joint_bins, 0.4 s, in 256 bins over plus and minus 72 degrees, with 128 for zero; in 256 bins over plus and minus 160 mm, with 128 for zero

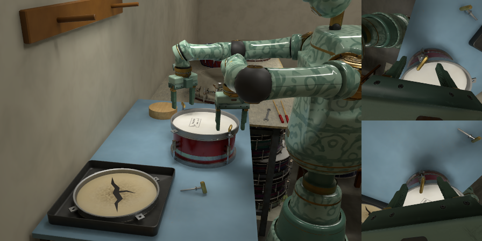R joints 85 15 -76 68 119 -120 -41, 557 -93 159, -2 0 -100, -74 -68 1, 75. L joints 99 34 -98 122 121 -100 39, 365 107 160, -1 -1 -100, 98 19 -1, 75. Torso joints 387. Base. Camera 393 1237 649, 12 -91 -39, -99 -14 2

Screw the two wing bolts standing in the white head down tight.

120 125 142 128 123 115 42 174 141 126 113 128 127 144 211 175 128 128 128 128
